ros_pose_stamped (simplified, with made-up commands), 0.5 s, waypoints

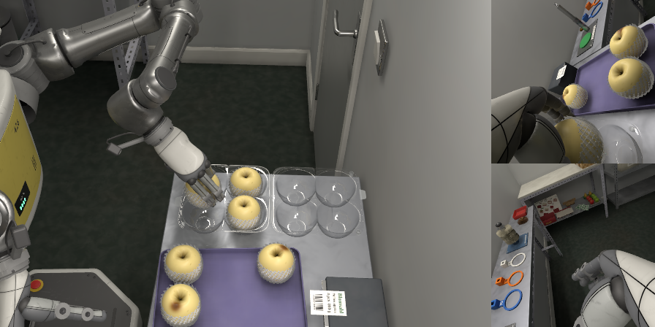R 355 -473 272, 76 -13 -64, -45 -82 -36, 104, tips 9 -10 133, 25 112 135, 7 113 135, -11 113 131. L 506 -30 126, 31 21 -93, -66 75 -5, 72, tips 11 -7 134, 26 -94 136, 7 -95 135, -11 -47 60. Base. Camera 580 -837 1023, 2 70 -71, 100 -2 0
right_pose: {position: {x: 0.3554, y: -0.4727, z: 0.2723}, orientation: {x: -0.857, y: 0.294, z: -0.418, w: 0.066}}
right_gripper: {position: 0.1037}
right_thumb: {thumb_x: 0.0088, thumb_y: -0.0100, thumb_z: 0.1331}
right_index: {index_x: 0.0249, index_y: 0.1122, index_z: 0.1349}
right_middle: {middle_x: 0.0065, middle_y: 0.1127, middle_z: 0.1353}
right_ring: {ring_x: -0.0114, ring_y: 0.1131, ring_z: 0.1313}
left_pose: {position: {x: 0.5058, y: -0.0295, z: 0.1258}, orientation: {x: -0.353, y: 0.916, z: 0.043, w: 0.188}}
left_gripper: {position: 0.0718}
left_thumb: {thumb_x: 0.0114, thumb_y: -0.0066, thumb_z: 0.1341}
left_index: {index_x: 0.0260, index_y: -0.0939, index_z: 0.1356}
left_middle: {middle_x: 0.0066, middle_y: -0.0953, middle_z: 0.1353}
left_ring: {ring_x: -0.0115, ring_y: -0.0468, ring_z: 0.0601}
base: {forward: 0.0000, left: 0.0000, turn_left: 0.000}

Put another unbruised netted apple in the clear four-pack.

right_pose: {position: {x: 0.3555, y: -0.4729, z: 0.2721}, orientation: {x: -0.857, y: 0.294, z: -0.418, w: 0.065}}
left_pose: {position: {x: 0.5045, y: -0.0280, z: 0.0726}, orientation: {x: -0.353, y: 0.916, z: 0.043, w: 0.188}}
left_gripper: {position: 0.0572}
left_thumb: {thumb_x: 0.0121, thumb_y: -0.0270, thumb_z: 0.1327}
left_index: {index_x: 0.0250, index_y: -0.0854, index_z: 0.1355}
left_middle: {middle_x: 0.0065, middle_y: -0.0842, middle_z: 0.1341}
left_ring: {ring_x: -0.0110, ring_y: -0.0462, ring_z: 0.0602}
base: {forward: 0.0001, left: 0.0001, turn_left: 0.000}
